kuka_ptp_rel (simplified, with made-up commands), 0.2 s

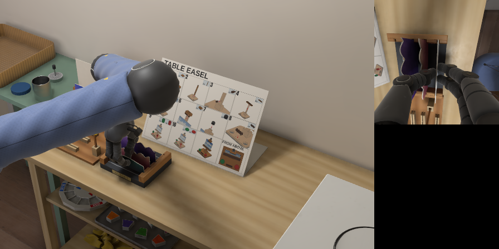R joints -29 115 16 124 -64 4 -22, 582 -537 81, 9 -4 -99, -92 39 -10, 0, tips 0 -10 176, 15 9 178, -15 10 178. Torso joints 605. Base. Camera -790 -1045 1269, 79 17 -59, 21 -98 0

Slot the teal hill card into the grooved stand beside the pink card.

PTP_REL {A1 2.07, A2 -3.15, A3 -1.57, A4 4.02, A5 0.72, A6 -9.49, A7 1.16}
SET_index({index_x 0.0, index_y -1.3, index_z -0.9})
SET_torso({t1 1.0})
